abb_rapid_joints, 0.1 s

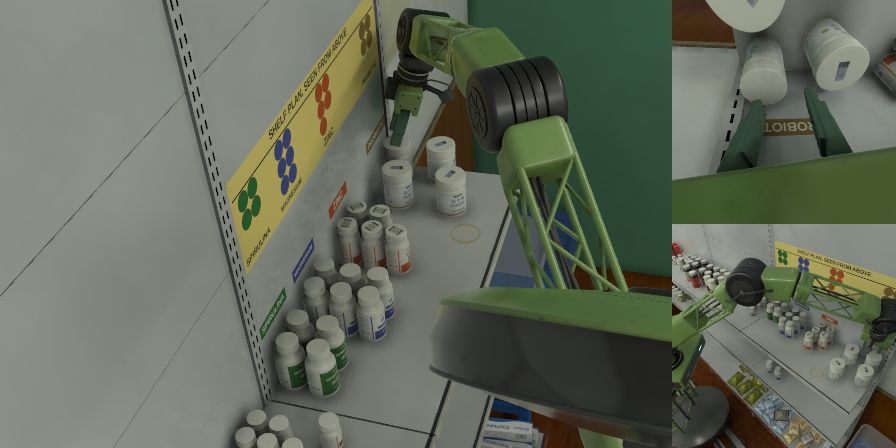R joints 9 49 58 18 69 -81, 1084 -94 118, 12 27 -95, -91 41 0, 47. Torso joints 616. Base. Camera -385 528 1145, 75 -24 -61, -38 -92 -11
MoveAbsJ [9.2,49.5,57.5,18.1,69.5,-80.5], vmax, fine, tool0;
g_MoveTo 46.9;
Set_torso [615.8];
Set_base [0.0,0.0,0.0];

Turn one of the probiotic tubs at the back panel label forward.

MoveAbsJ [10.2,52.6,51.6,20.2,74.3,-88.2], vmax, fine, tool0;
g_MoveTo 66.9;
Set_base [-0.1,0.1,0.0];
